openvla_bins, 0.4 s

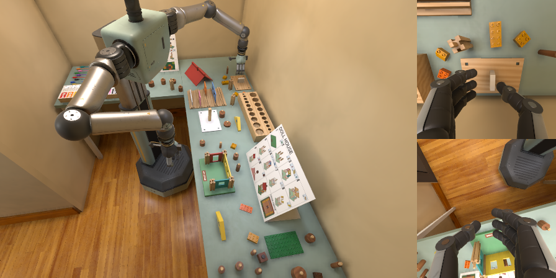R -183 109 1002, -2 63 78, 7 -78 63, 20, tips 0 -20 145, 23 18 146, 0 18 147, -23 18 146. L 248 -554 1624, -2 63 77, -8 -77 63, 36, tips 0 28 145, 23 -26 147, 0 -26 147, -23 -26 147. Base. Camera 1035, 2 -63 -78

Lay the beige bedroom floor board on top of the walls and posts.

89 117 131 127 132 133 42 128 128 128 128 128 128 128 128 128 128 128 128 149 130 161 127 119 116 71 128 128 128 128 128 128 128 128 128 128 128 128 128 128 128
